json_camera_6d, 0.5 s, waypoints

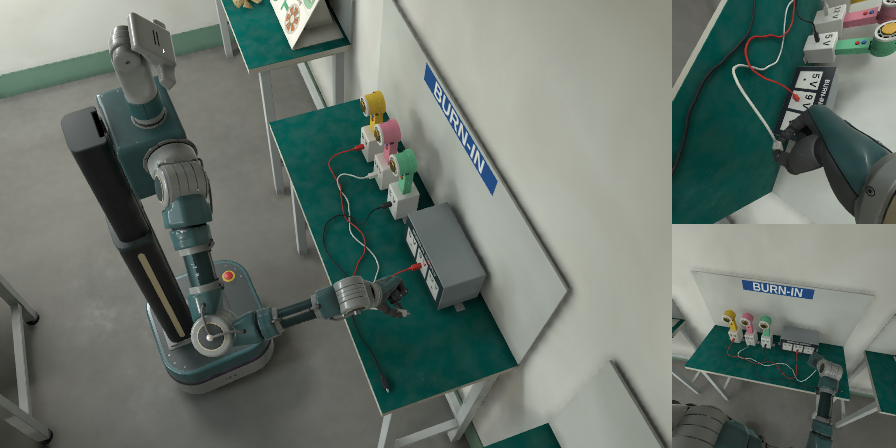R 158 214 1628, 61 63 48, 15 -69 71, 1, tips 16 35 124, 18 56 126, 6 44 63, -10 43 56, -22 42 51. Base. Camera 2396, 0 -54 -84
{"arm": {"position": [0.158, 0.214, 1.628], "rotation": [-0.775, 0.364, 0.517, 0.149, -0.689, 0.709], "gripper": 0.001, "thumb": [0.016, 0.035, 0.124], "index": [0.018, 0.056, 0.126], "middle": [0.006, 0.044, 0.063], "ring": [-0.010, 0.043, 0.056], "little": [-0.022, 0.042, 0.051]}, "base": [0.000, 0.000, 0.000]}

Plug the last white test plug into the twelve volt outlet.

{"arm": {"position": [0.154, 0.185, 1.683], "rotation": [-0.603, 0.726, 0.331, -0.292, -0.587, 0.755], "gripper": 0.000, "thumb": [0.021, 0.057, 0.116], "index": [0.020, 0.034, 0.115], "middle": [0.006, 0.045, 0.063], "ring": [-0.010, 0.042, 0.056], "little": [-0.022, 0.042, 0.051]}, "base": [0.000, 0.000, 0.000]}
